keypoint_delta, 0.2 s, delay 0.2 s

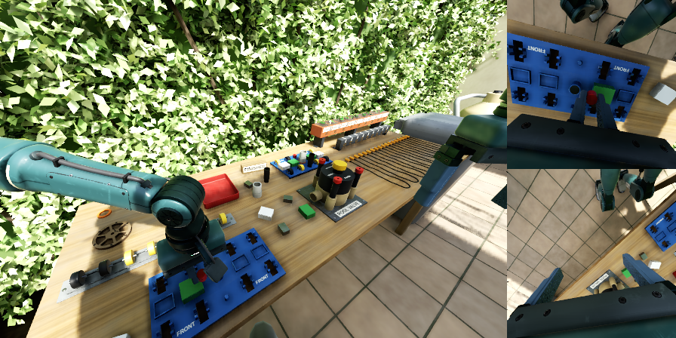R 326 176 197, 0 100 0, -100 0 5, 110. L -113 385 190, -1 100 -1, -87 -1 -50, 18. Base. Camera 462, 0 53 85, 100 0 0

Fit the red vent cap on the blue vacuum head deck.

R500500500500501500500500500 L552517477517501510485500491 B500500500
